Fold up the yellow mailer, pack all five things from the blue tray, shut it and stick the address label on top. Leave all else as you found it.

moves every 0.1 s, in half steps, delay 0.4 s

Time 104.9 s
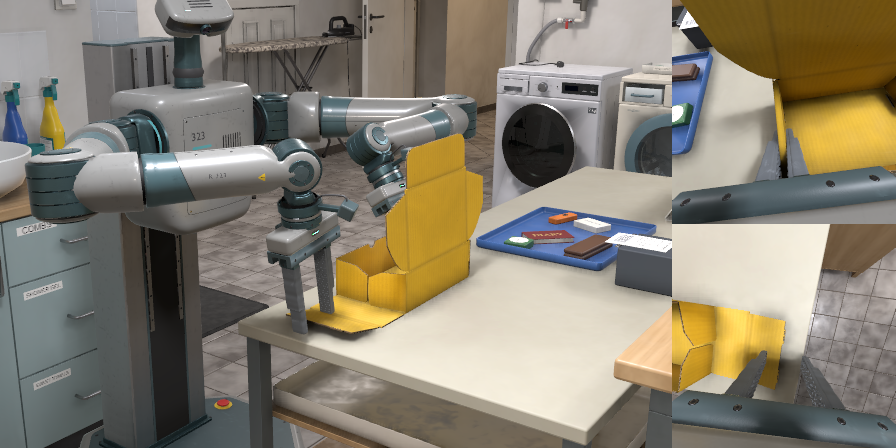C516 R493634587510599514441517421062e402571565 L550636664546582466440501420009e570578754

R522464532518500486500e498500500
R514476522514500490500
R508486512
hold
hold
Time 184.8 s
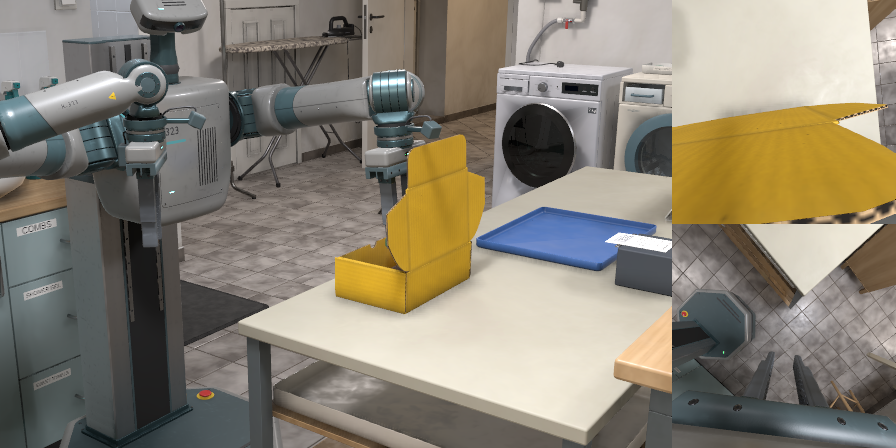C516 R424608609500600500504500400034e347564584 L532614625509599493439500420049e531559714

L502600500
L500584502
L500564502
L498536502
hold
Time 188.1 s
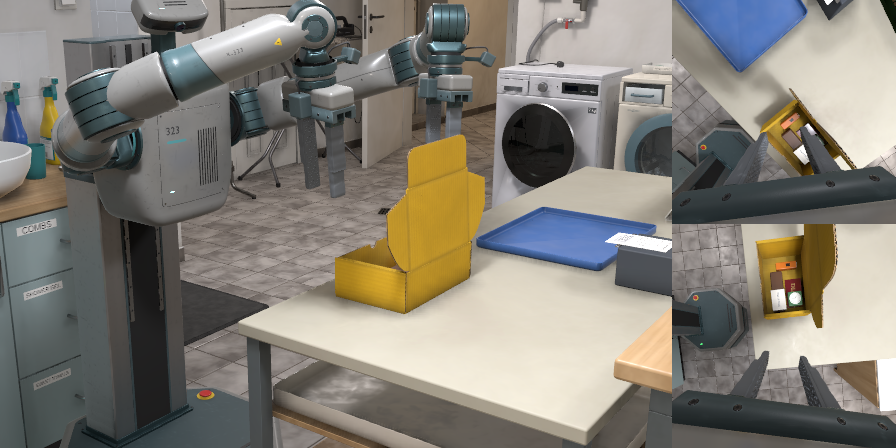C516 R500583600508599511564504424054e415546592 L554587664497600492543493410059e546544751

R508496502496496496500
L498496500
hold
hold
hold
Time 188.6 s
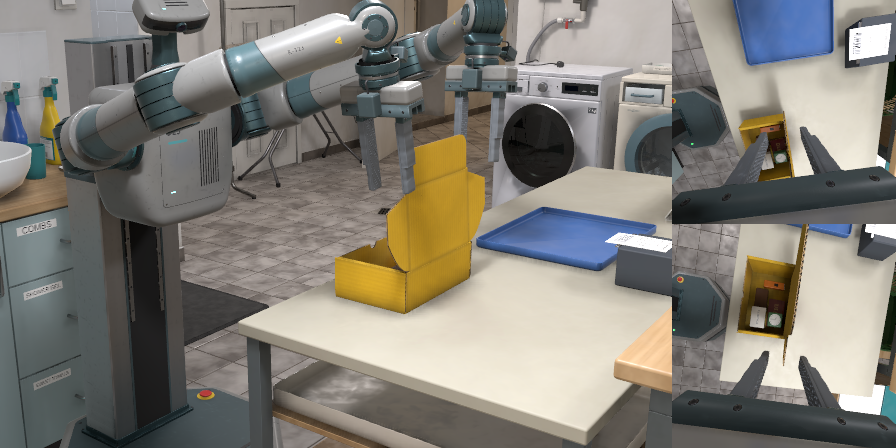C516 R525584602513599508580494440054e435545603 L569584661496599485579494439059e545543748

hold
L496498500
hold
hold
R500516500500500500479 L498516500500500500475
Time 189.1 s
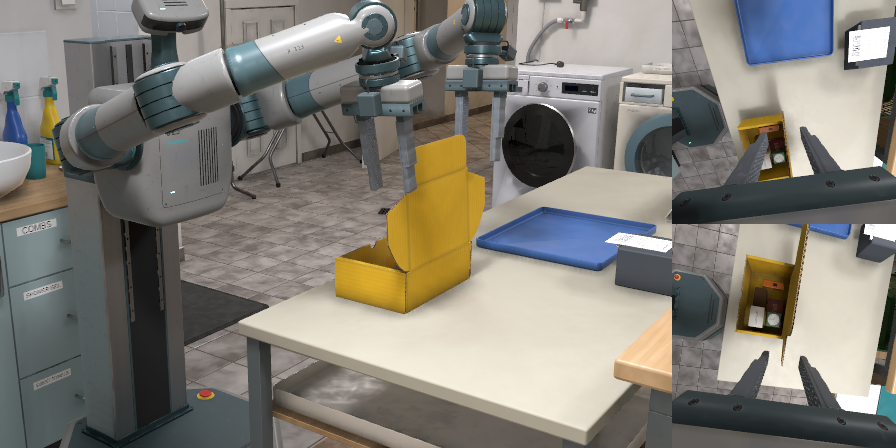C516 R525584602514599507580493440054e435545603 L569584661497599485580493440059e545543749

R500532498 L498532498
R500548498 L500548498
R500552496 L502552498
R500554498 L500552498
R500548498 L498548498500502498500
R500536500 L498536498
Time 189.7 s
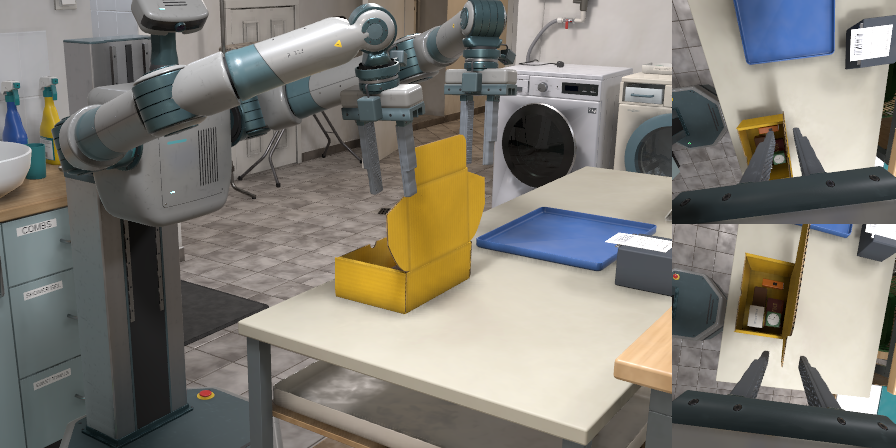C516 R525586602514599506580492440054e435546603 L569587660497599485580493440034e546544749

hold
hold
hold
hold
hold
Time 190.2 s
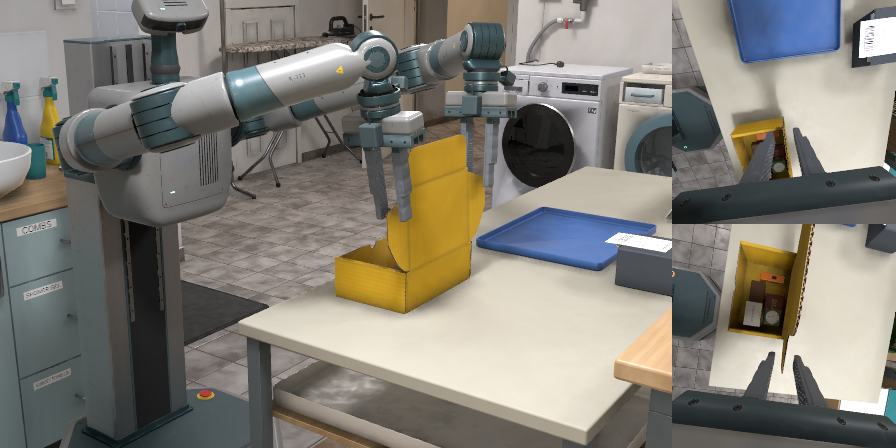C516 R526596601514599507580493440033e434552600 L570596660498599485579493440034e548549750

R498498502500500500495 L498498502500500500495
hold
R498498502500500500495 L498498502500500500495
hold
R498498502500500500495 L498498502498500500495
hold
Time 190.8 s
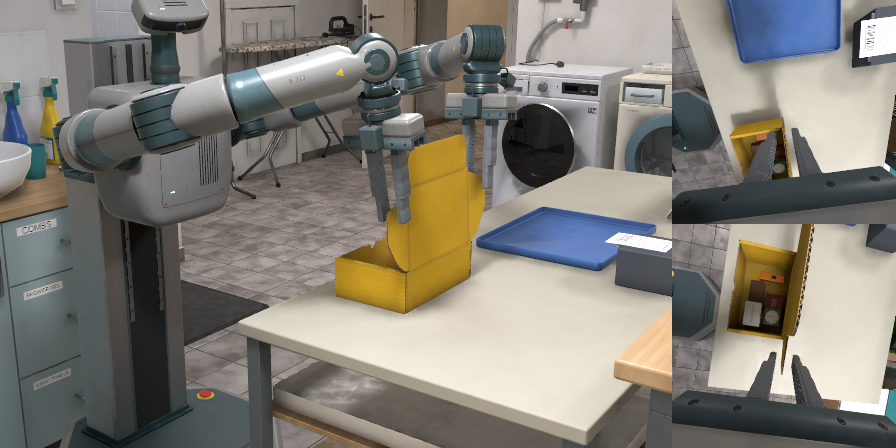C516 R526597601514599507580493440028e434553600 L570597660498599485579493440029e548550750

R498498502500500500495 L498498502500500500495
hold
R498498500500500500496 L498498500500500500495
hold
R498498502500500500497 L498498502500500500497
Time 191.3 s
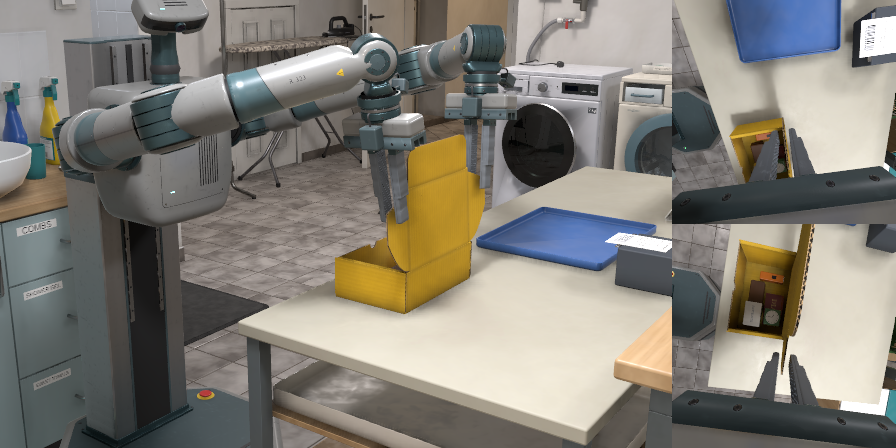C516 R526597601514599507580493440013e434553600 L570597660498599484579492440014e548550750

L498498502
R498498502500500498497 L498498502500500500497
hold
R496498502500504498500 L496498502500496500500
R494498506502516498504 L492498504498482500504
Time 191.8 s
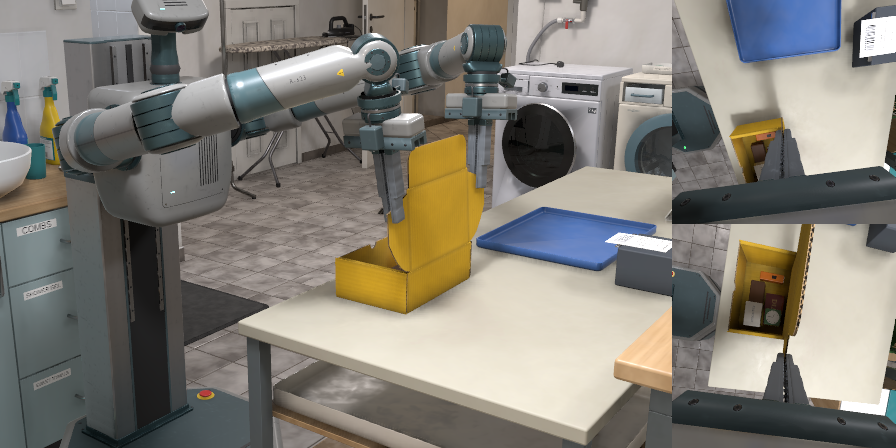C516 R526597601514599507580493440003e434553600 L570597660497599485579493440003e548550750

R490498510502532498500e486498492 L488498506498468500500
R488500514504544498500e482496490 L484498510496456502500
R486500516504550498500 L482498510496450502500
R486500518504552498500 L482498510496448502500
R488500518504554498500 L482498508496448504500
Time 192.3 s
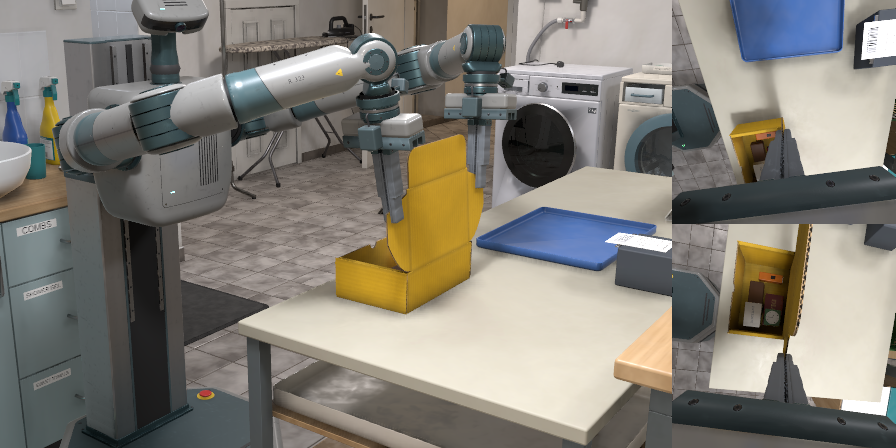C516 R526597602514599506577493437002e434553600 L569597660498599484582493443002e548550750

R488500518504554498500 L480498506496446504500
R490500518504552498500 L480498504496446504500
R490500520504552498500 L478498504496446502500
R492500520504552498500e492492500 L478496502496448502500
R494500520504554498500 L478496502496448502500
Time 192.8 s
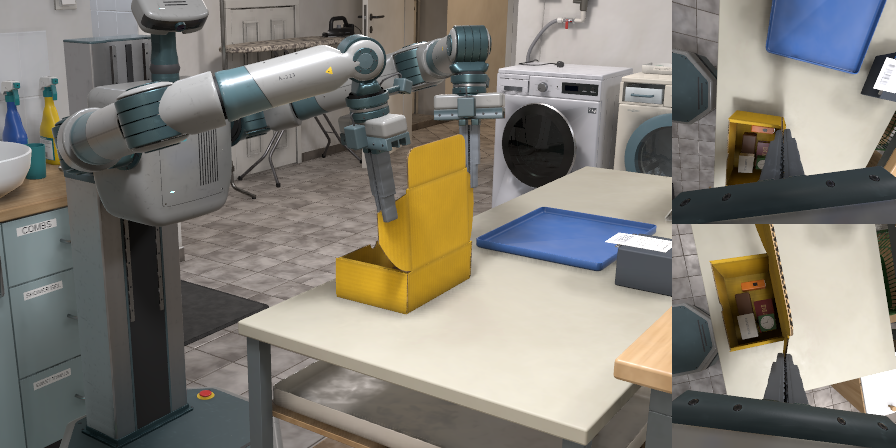C516 R523597604518598503551493415002e429551597 L566597662503598482596493474002e549549756

R496498520504552498500 L480498500498448504500e492482494
R496498520504552498500 L480498498496448504500e494486492
R496498520504552498500 L480498496496446504500e492484490
R498498522504552498500 L480498496496446502500
R500498520504554498500 L480496494498446502500
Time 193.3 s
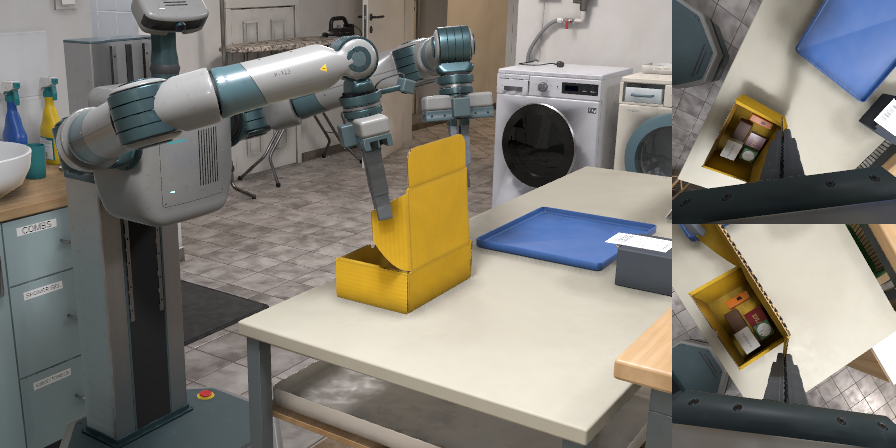C516 R522597608520598498517494402002e426550596 L562597662508598482599494510002e549547758

R502498520504554498500 L480496492498448502500
R502500520504552498500 L480498492496448502500
R504500520502552498500 L482498490496448504500
R506498520502552498500e520486518 L482498490496448504500
R508498518502552498500 L484498488496448504500
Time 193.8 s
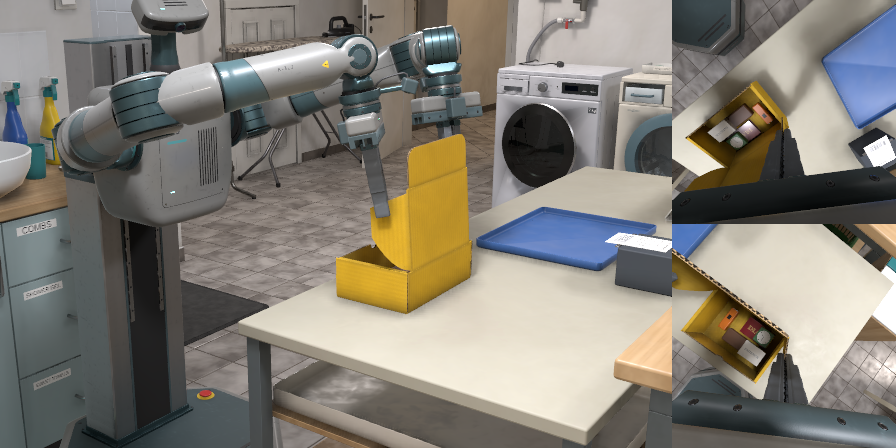C516 R522597612520598493481497402002e427548597 L559597661513598483589496545002e548543757

R508498518504552496500 L484498488496448502500
R506500518502548494500 L484498490494452500500
R500504518498542488500 L482502494490458494500
R490510520488530478500 L476508504484470484500
R478518522480516468500 L472516514476484472500
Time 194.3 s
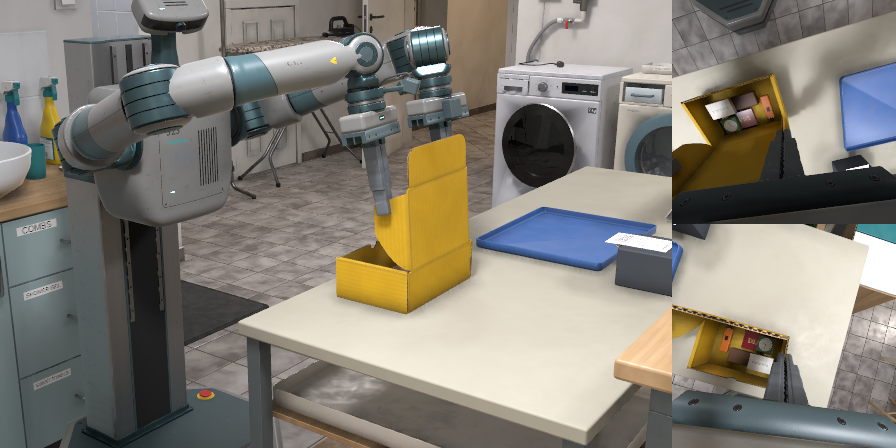C516 R523597615517598488448499415002e430545600 L556597659516598486567499574002e546541753

R470524524472506462500 L468522522472494464500
R468528526470502460500e450504469 L466526524470498462500
R468532524470500460500e460508476 L468530524470500462500
R472536522470500460500 L470534522470500462500
R474538520470500460500 L472538520468500460500
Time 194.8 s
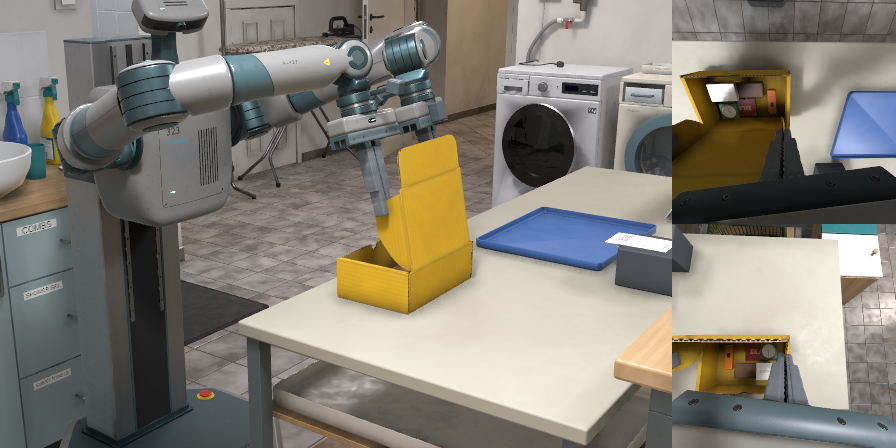C516 R522599619527594477430503429002e429544600 L552599658530594481549502587002e545538754

R474540518470500460500 L474540518468500460500e510526498
R476542518470500460500 L476542518468500460500
R478540516472500462500 L478540516470500462500
R486528512480500472500 L484528512478500474500
R492516508 L490514506
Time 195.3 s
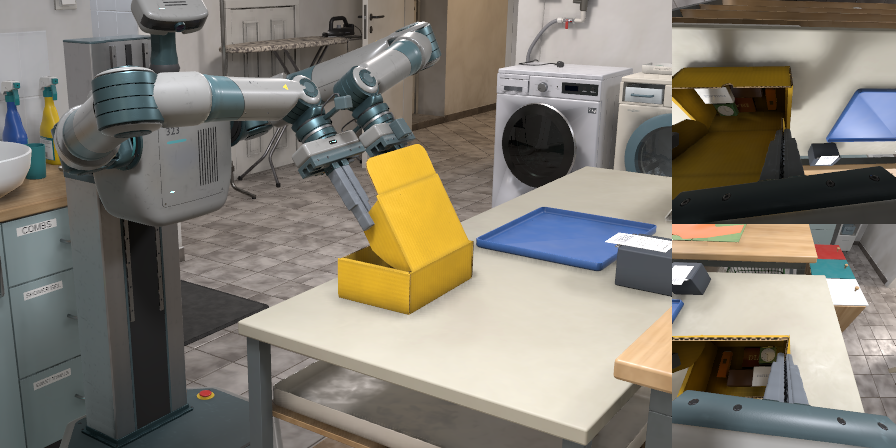C516 R517606623551575459431507428002e420545594 L547606663554575463550507586002e547539762

hold
hold
hold
hold
hold
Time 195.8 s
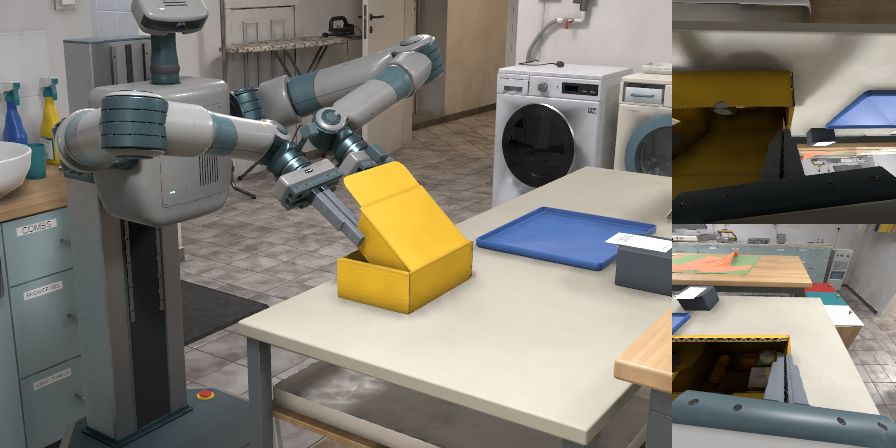C516 R514612625565556449433510426002e422554593 L544612665568556452552510585002e549546759

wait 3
L496496500500500500514
hold
hold
L498498502
L488490512
L472474528e494478508
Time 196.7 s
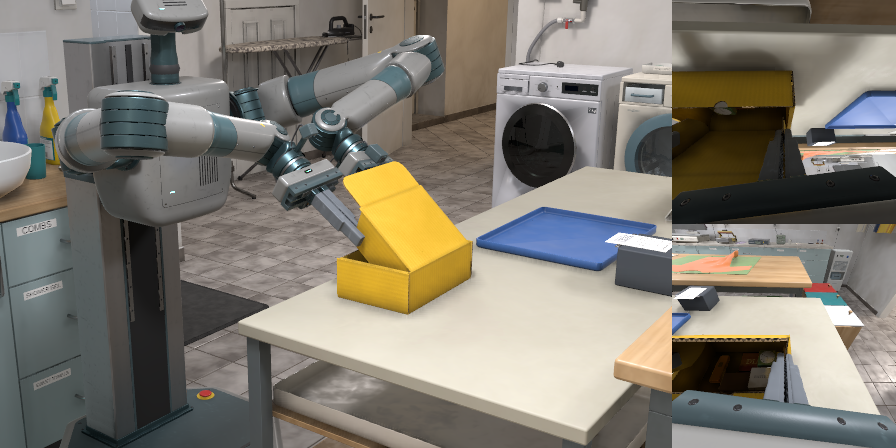C516 R514612625565556449433510426002e423554593 L544612665568556452552510585016e549546758

L471460552500500502500
L491454576504502504500
L503446574510504510500
L493432550520506518500e483438582
L472414518528508526500e467418548
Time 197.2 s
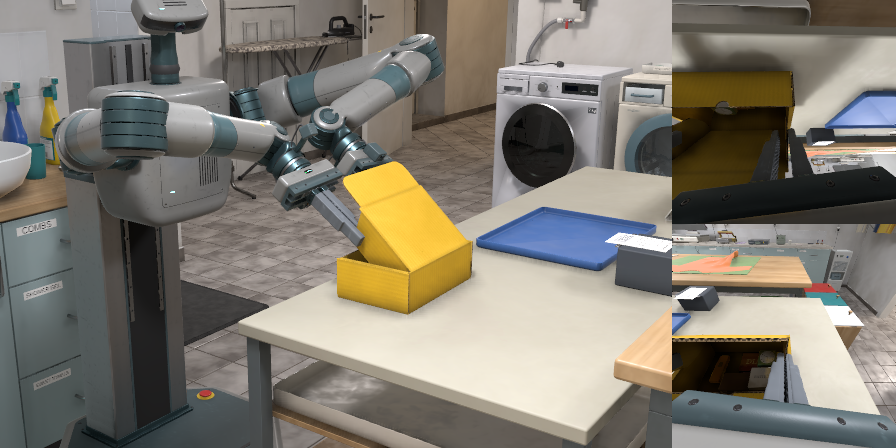C516 R514613625565556449433510426002e423554593 L542611666568556452552510585017e549545759

R498498500 L450400493534510530500e458408518
L440398483536512532500e456418496
L438402477536514534500e458432476
L432418459534512532500e461446446
L427442431528508532500e461460408
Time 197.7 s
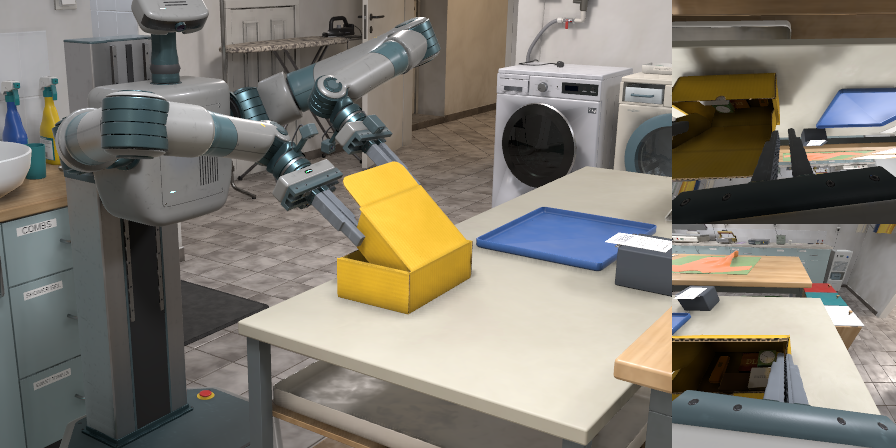C516 R514613625565556449433510426002e423554593 L540600677562565455553508584016e547535773

L421470405524504528500
L421492387520502526500
L437512397516500522500
L465530428512500518500
L486540462504500510500
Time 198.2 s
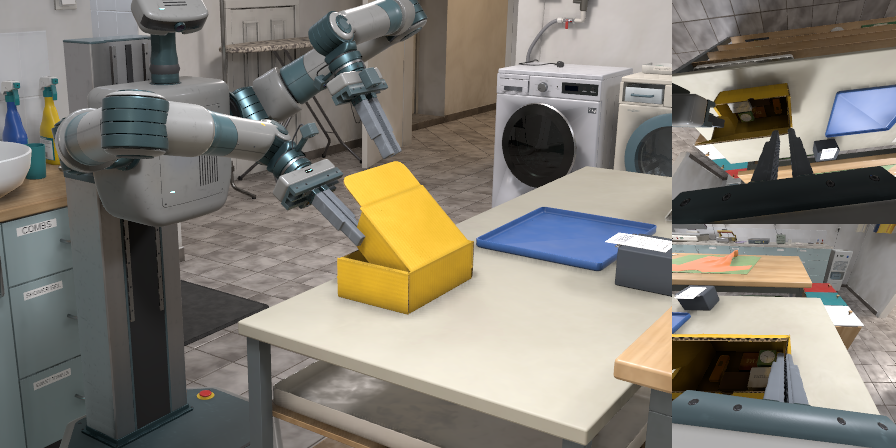C516 R514612625565556449433510426002e423554593 L528582671542585469559500581016e538521767

L494544490496500498500
L492540504488500486500
L488540508484500478500
L490542508480500474500
L492544506480500472500
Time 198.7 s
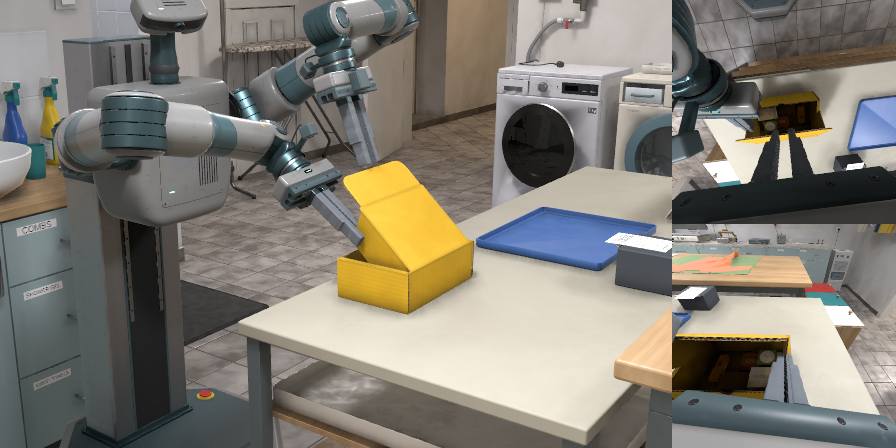C516 R514612625565556449434510426002e423554593 L518585653529594480559499581016e533522745

L496540504482500476500e496498494
hold
L500506498492500490500
L504486496494502492500
L506470494492500490500
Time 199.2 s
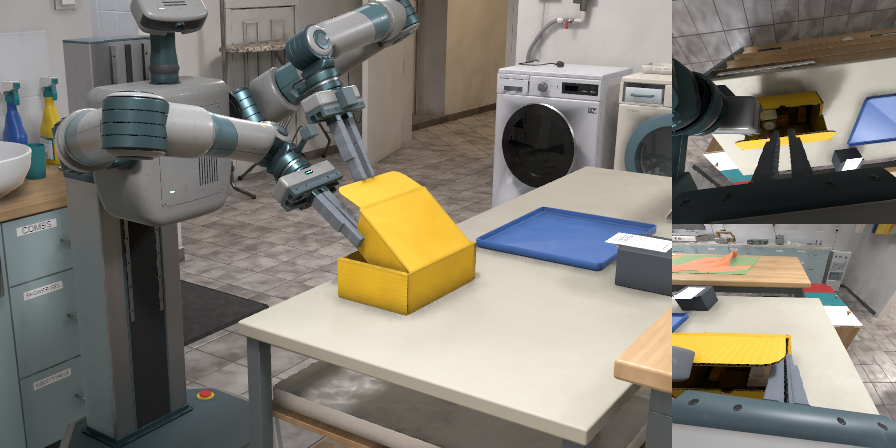C516 R514613625565556448433510427002e423554593 L516592655540587471559500581016e533521746

L508462494490500488500
L508464494492500490500
hold
hold
L500494500498500498500
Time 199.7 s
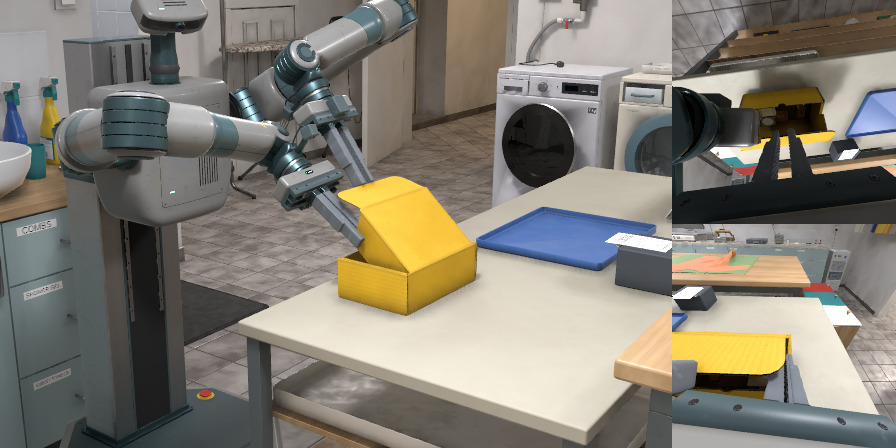C516 R514613624564556448432510427002e423554593 L516593654548581465559500581016e531520745

hold
hold
R500496506500500498514 L504502500498504498500
R496494508 L508504500498508498500
R478480518e494484500 L508506500
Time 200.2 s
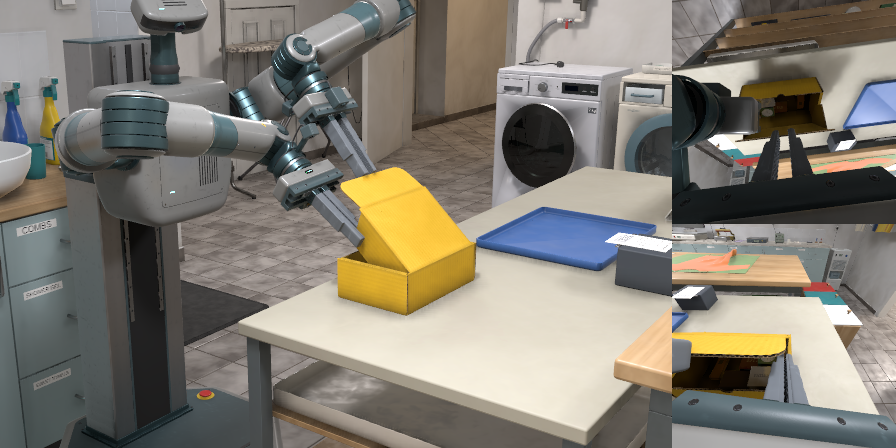C516 R514613625564556448433510427002e423554593 L517589653551577462559500581016e530518746

R458468522500498500500e480472498 L506504500500506500500
R436460491504496502500e432468479 L502502500
R431462451508492508500
R457464418522482522500
R493460410536470534500
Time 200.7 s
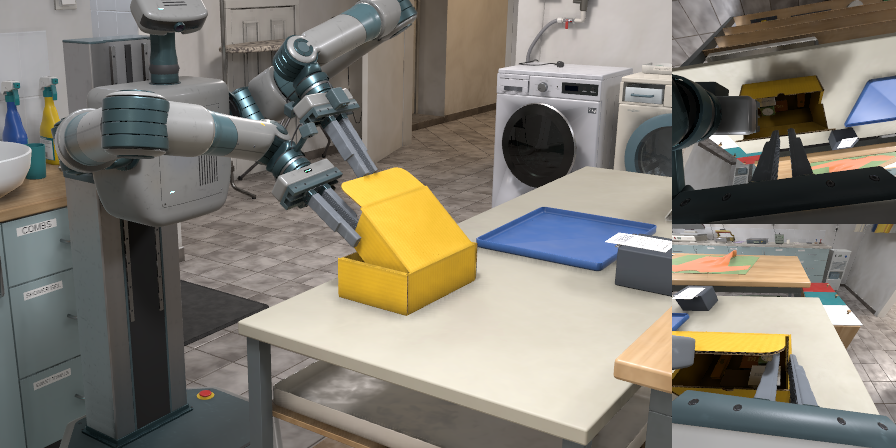C516 R513612626565556448433510427016e423554593 L518589653551576460561500579016e531519747

R531456420548460543500
R555454439552456543500
R588464471552452533500
R616482499548448521500
R638500527544448510500
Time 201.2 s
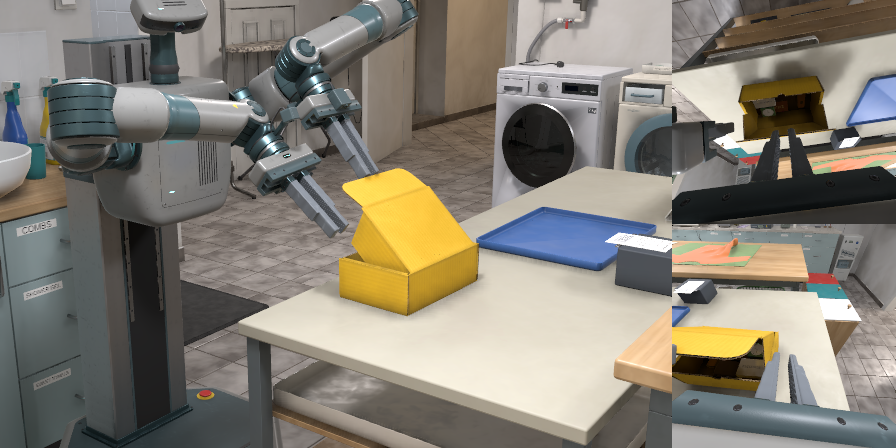C516 R504606617562566458437510423016e402548587 L518589653550576460563500578016e532519748

R646512540540450504500
R642518546536454504500e654564546
R633520547534456504500e659562562
R606518539528466502500
R566510529518478500500
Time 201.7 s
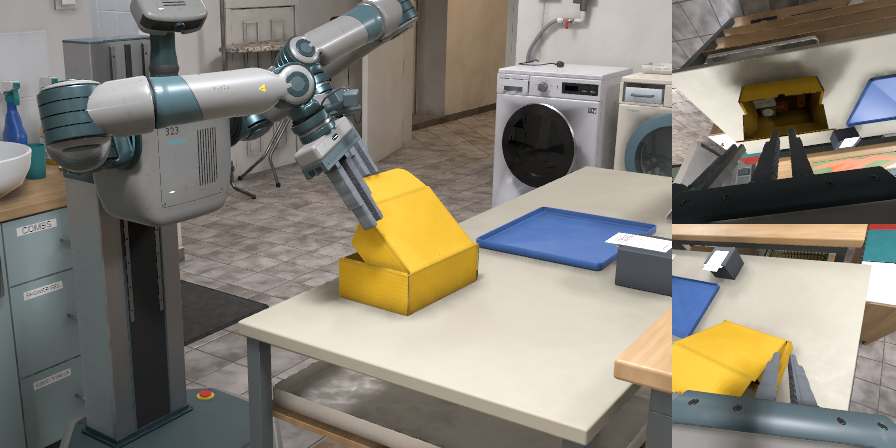C516 R521600610551586504461527412016e405550587 L518589653550576460563500578016e532519748

hold
hold
hold
hold
hold
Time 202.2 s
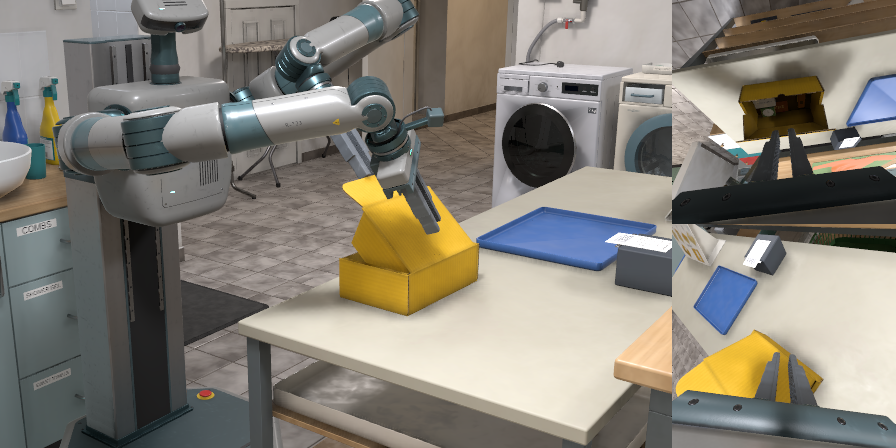C516 R545604617543583536484546413016e432561596 L518589653550576460563500578016e532519748

hold
L502500502
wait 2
R524512536508496498540
R549526569516492494540
R565542599522488492540
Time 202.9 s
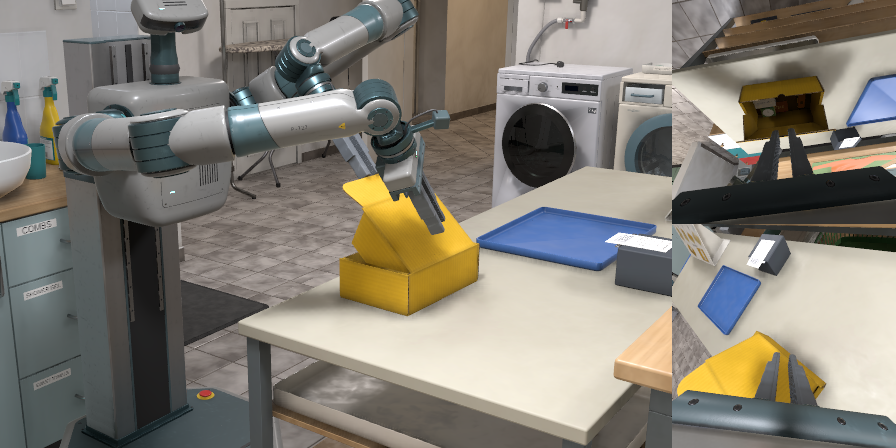C516 R546604618543582537485547413016e433562597 L518589653550576460563500578017e532519748

R561552603522488492540e560560537 L502502504
R531560584516492494540 L504512504498502498500
R501562560510496496523 L506522504498504496500
R488548532 L502534506498504496500
R488528516 L498540506498502496500
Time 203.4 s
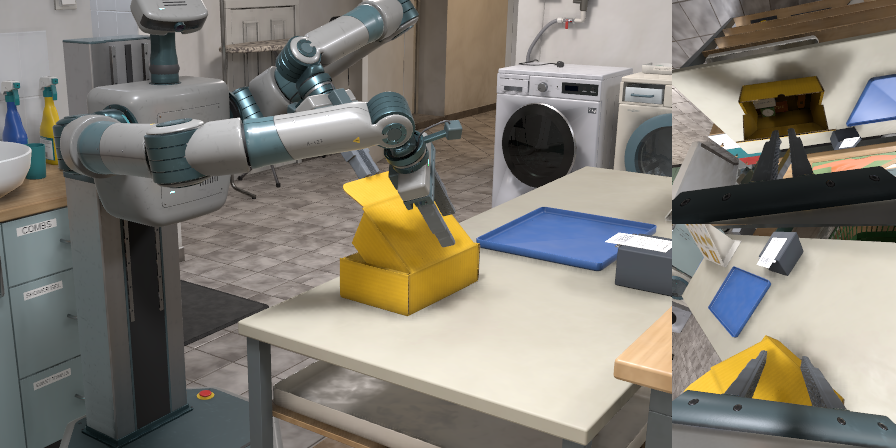C516 R553608628543578546490554416077e439566600 L518590653550576460563500578017e532519748

L496550506496500496500e506524486
L498558504496500496500
L502564500496500494500
L508568494496500494500
L516568488496500494500
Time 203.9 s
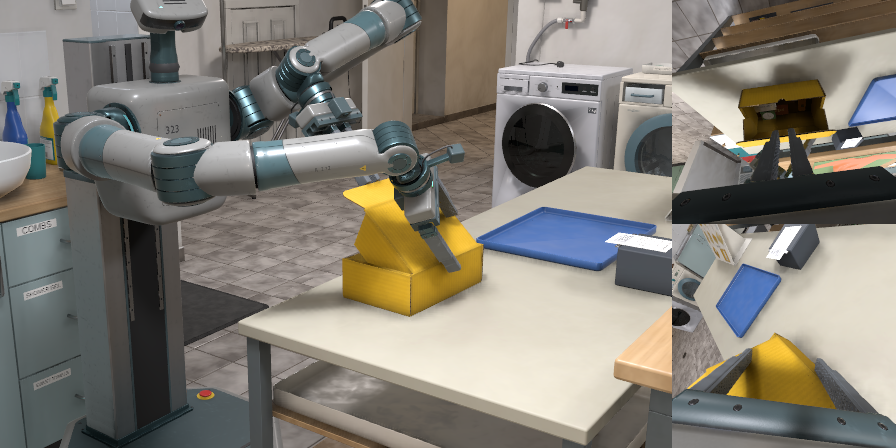C516 R555617636545574550495558419115e440574600 L518594654551575457564500577016e534521748

L520566484496500494500
L518546488
hold
R494502506
hold
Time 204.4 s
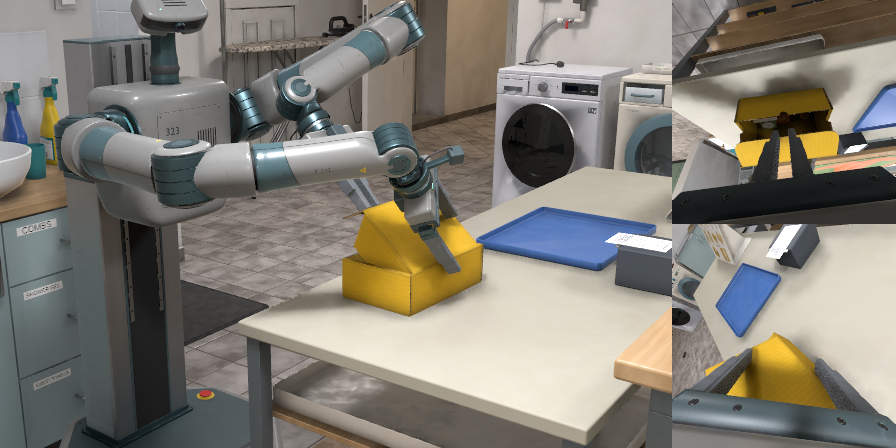C516 R555617636545574550495558419115e440575600 L519607654553572455564500576016e536527744

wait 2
L500500500
R494506506500500504500 L506504498502498502500e500502496
R494514506502500506500 L514514492504498504500e504508498
R492520506 L518518488506500508500
R492522506 L520518488510500510500
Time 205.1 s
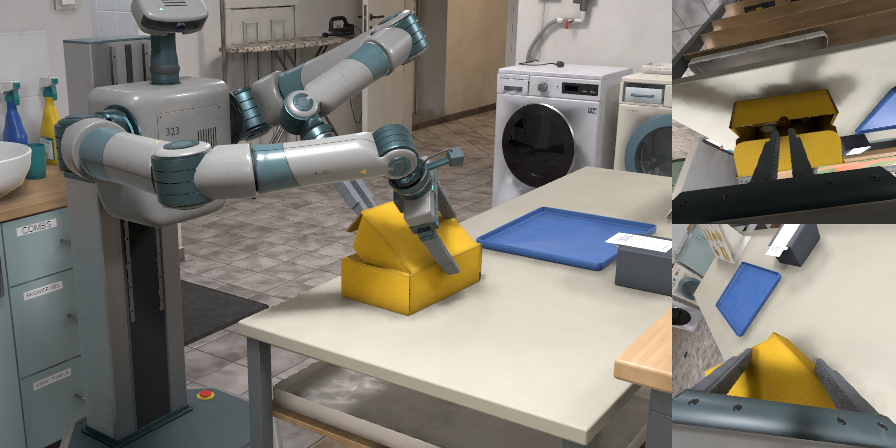C516 R555618637544574551495559419115e440575600 L521611652554571454565500576017e537532741

R494524508 L516516490510500512500
R494520506 L510514492512500514500
R494520506 L506514496512500514500
R494520506 L502514500512500514500
R494522506 L498514502510500514500
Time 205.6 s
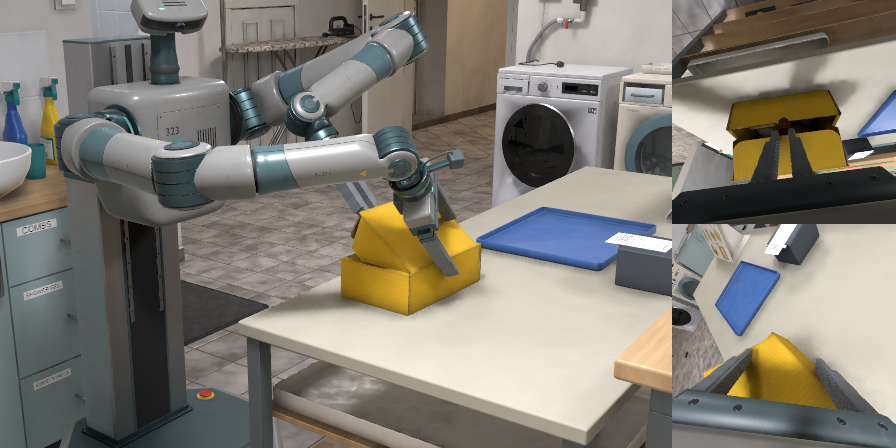C516 R555619637543574551494559420115e440576600 L523614651552574456564500576016e538533741

R496520506 L496512504508500512500
R496522508 L494508504508500510500
R496522506 L492506506508500510500
R496524506 L492504506
R494526506e508506504 L492502508504500504500
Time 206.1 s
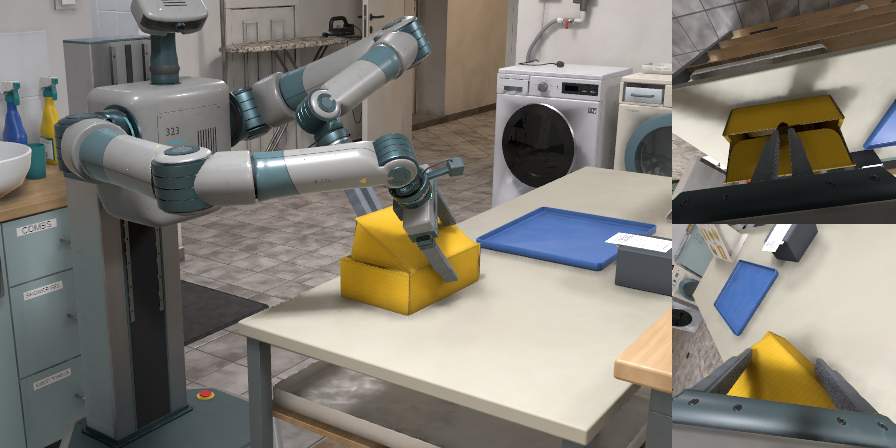C516 R555621637543574552493560420115e440578600 L524618650544582463565500576016e539535742

R494522506e506504504
hold
hold
L500498500
hold
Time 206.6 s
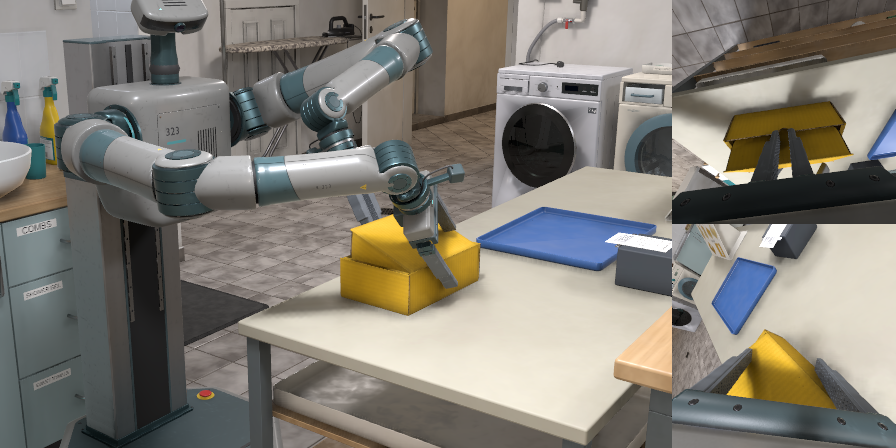C516 R555624637543574552493560420115e440579600 L522619651539586467564500576016e540536742

hold
R496510504
L490492510500500502532
L472486528502498504500e496484510
R498512506492500508500 L477476550506502506500e504478534
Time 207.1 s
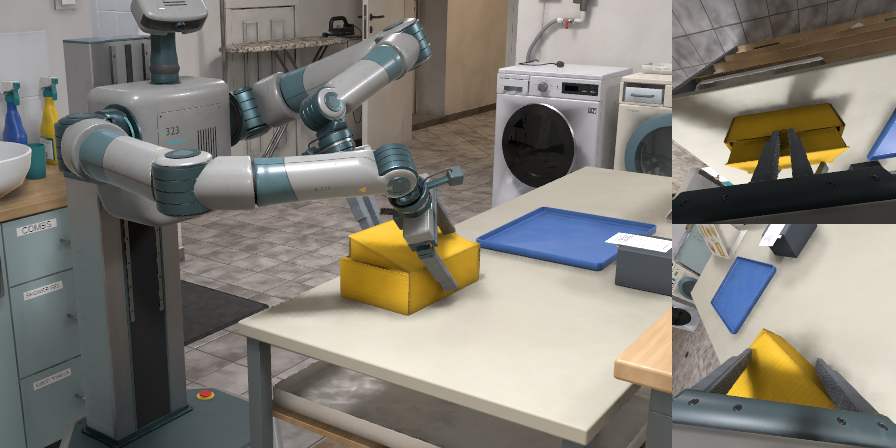C516 R555625637543574552494560420116e440579600 L522619652539587468565500576016e540536742

R504516510484500516500 L509466570510510504500e515478570
R506520512478500520500 L553460585512518502500e529488606
R508526512478500520500 L585460591514522502500e535500626
R506524508482502514500 L601460591514524500500e533506632
L605462589514524500500e529512630
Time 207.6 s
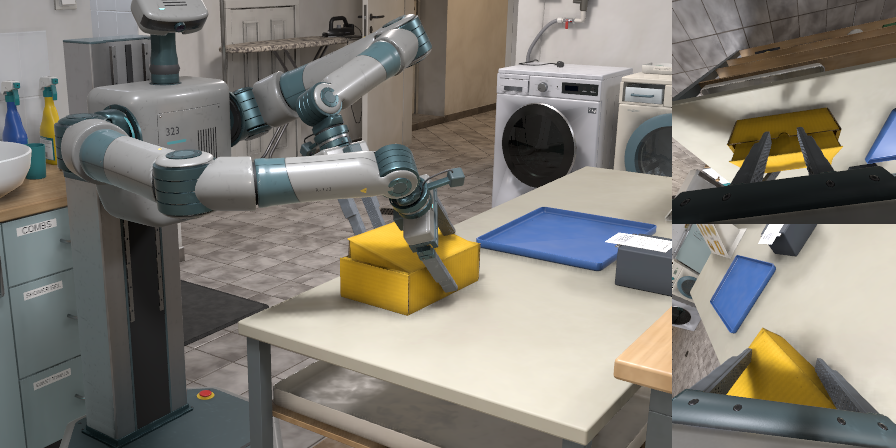C516 R555626637542575551493559419115e440579600 L519617656537588469565500576048e539534743

R498500500488496506500 L607462585514524498500e523516624
R500476500482488506500 L611464583514524498500e517520612
R500450502472480508500 L617470573514524496500e511522594
R500426502468476508500 L617476559514526492500
R492418496468472506500 L614484537514530486500
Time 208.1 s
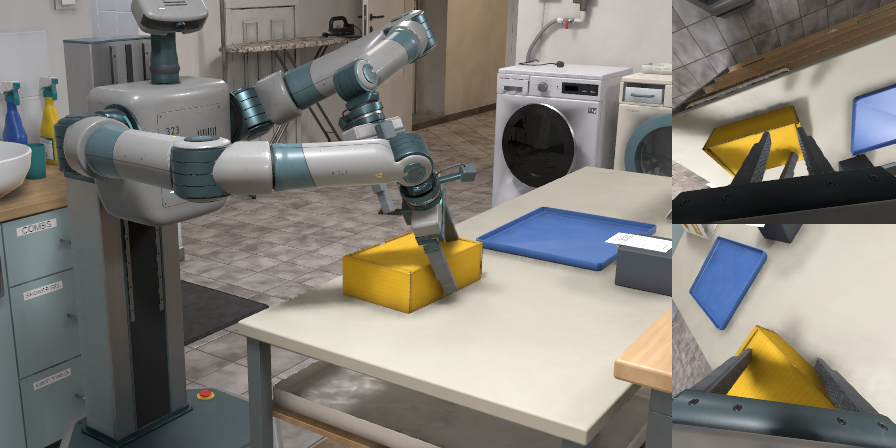C516 R556628639535583544488550414116e447574606 L536609673532591472576494565048e545533767

R480428488470468504500 L608490517514532476500
R466446476474462502500 L604500497514534470500
R454462464476458500500 L602506483512534466500
R444474457480456500500 L602510473512536466500e508516478
R440482455482454500500 L602512469510536464500e508518474
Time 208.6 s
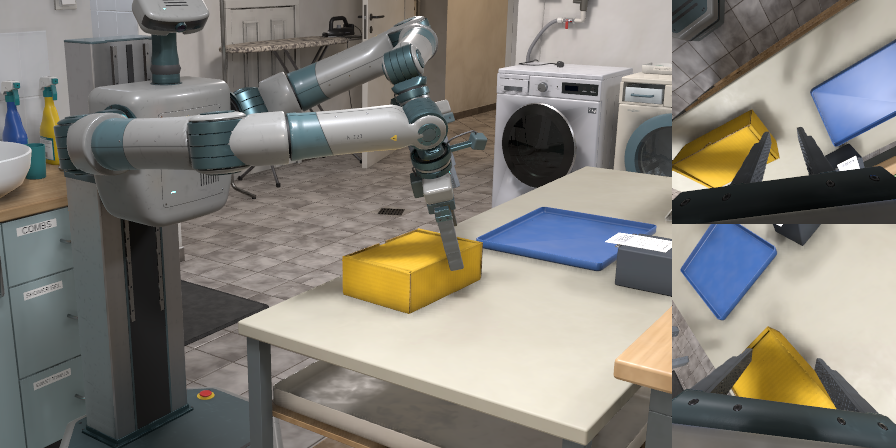C516 R556618639526591533499534406115e453565612 L559605685531592475586485549048e548537786

R438486453482454500500 L602514465510536464500e508518472
R438486453482452500500 L600516463510536464500
R439486451482454498500e468484474 L602514461510536464500
R436486453482454500500e468484476 L600514461510536464500
R437486451482454500500e462486474 L600514461510536464500
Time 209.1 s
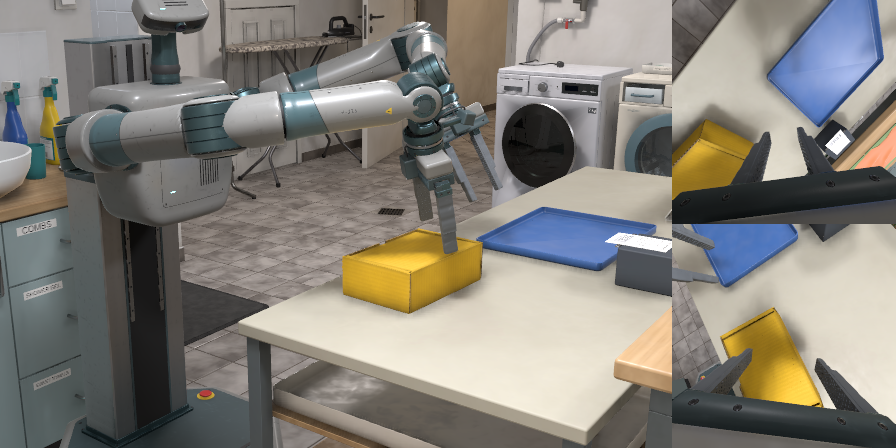C516 R547612632517595525527519406115e451558612 L580606682544586474589462525048e549540785

R438486453482454500500e466488476 L600512459510536464500
R441484451482454498500e464488474 L600514459510534466500
R440486453482454500500e464490476 L600512459508536466500
R448488461486462500500e470494480 L598514459508536466500
R466492476492474500500 L598514459508536464500
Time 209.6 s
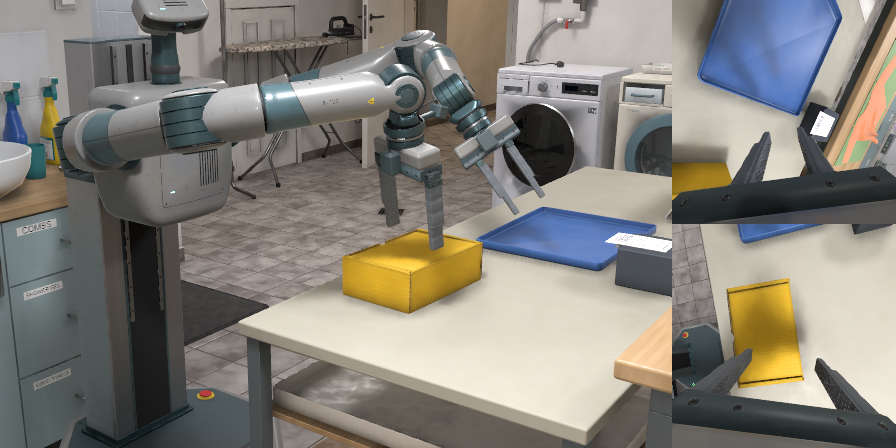C516 R535610622511598517556508417115e444555606 L601610674556576467581441500048e551544780

R482494490496488500500 L598514459510536464500
L598512459510536464500
L582510467508530470500
R498498500 L550504477504520480500
hold
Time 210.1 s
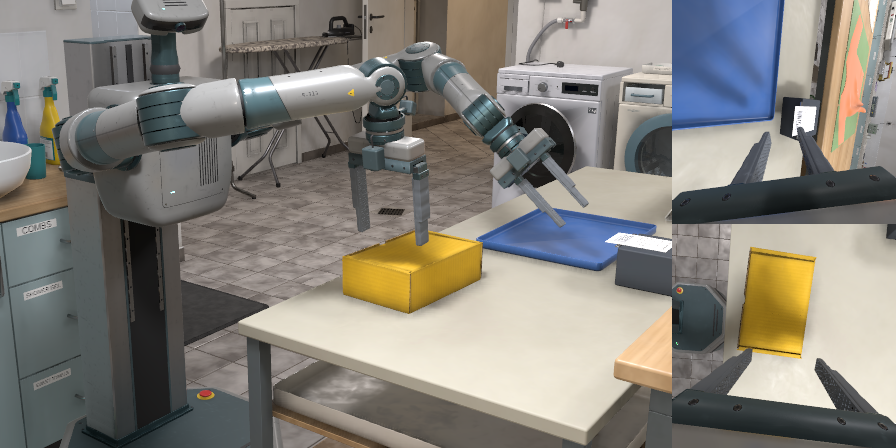C516 R526607615509599510576500435115e436552601 L621613666563566458563426478048e553551775

hold
hold
hold
hold
hold
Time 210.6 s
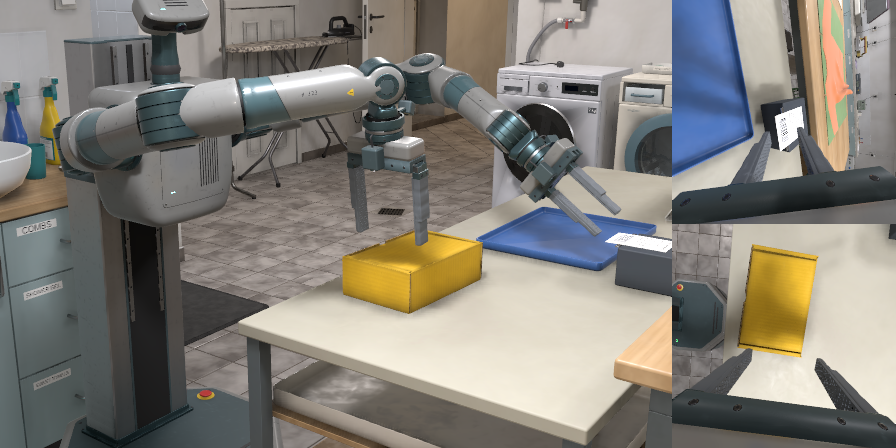C516 R526607614508599510576500435115e435552601 L634615661565558451547419465048e554557769

hold
R496498500 L494496498
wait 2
L496498500
R498498500
hold
L500500500
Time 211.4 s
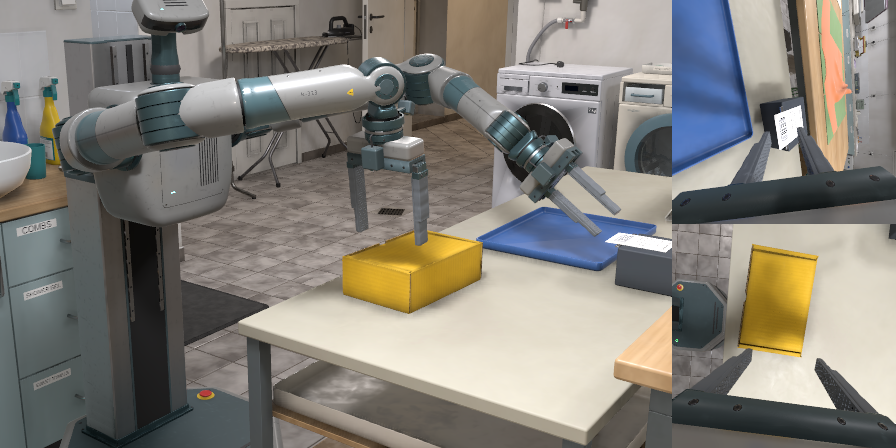C516 R525607614508599510576500435115e435552601 L634615660565558451546418466048e554557769

L510508490
L520518480e498518456
L528520472500502498500e497520446
L530512472e497522446
L520504482e496514460
Le498510474
hold
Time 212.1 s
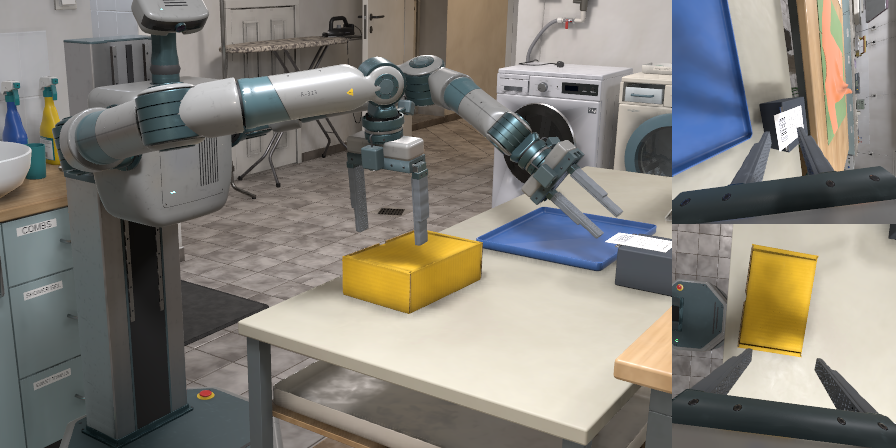C516 R525607614508599510576500435115e435552601 L635616659565558450546418466048e554559767

L498496500
hold
hold
L498498500500500500460
L496496500500500500460
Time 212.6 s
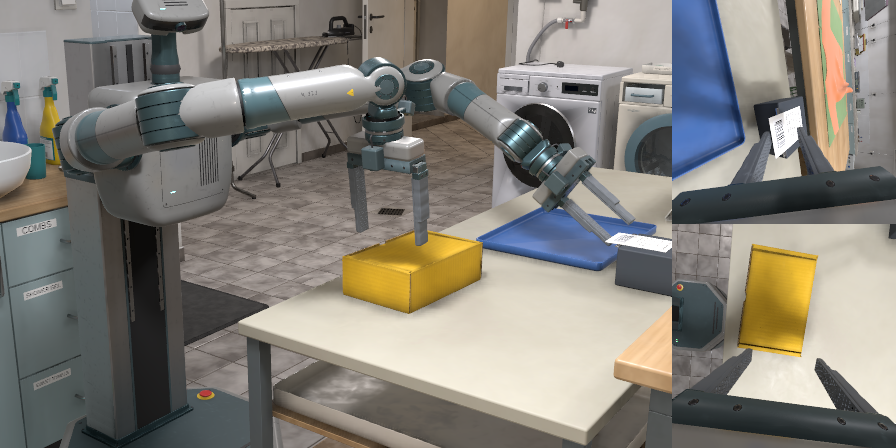C516 R525607614508599510576500435115e435552601 L639618655565557450545418465048e553560761

L496496502500500500469
hold
L496498502
hold
hold
